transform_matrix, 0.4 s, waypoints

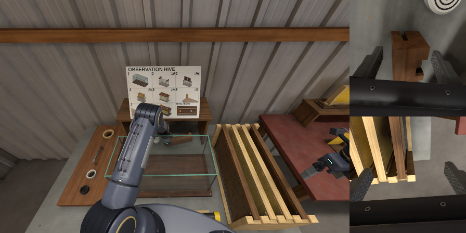R 361 -452 401, 0 0 -100, 24 -97 0, 110. L 607 207 52, 28 -1 -96, 87 43 24, 74. Base. Camera 52 18 891, 69 16 -71, 23 -97 0
right matrix: 0.970 0.244 -0.003 0.361 0.244 -0.970 -0.002 -0.452 -0.003 0.001 -1.000 0.401; gripper: 0.110
left matrix: -0.414 0.867 0.275 0.607 0.901 0.434 -0.013 0.207 -0.131 0.243 -0.961 0.052; gripper: 0.074
base: 0.000 0.000 0.000

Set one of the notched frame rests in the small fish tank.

right matrix: 0.970 0.244 -0.003 0.361 0.244 -0.970 -0.002 -0.452 -0.004 0.002 -1.000 0.401
left matrix: -0.435 0.859 0.271 0.627 0.889 0.457 -0.022 0.183 -0.142 0.231 -0.962 0.026
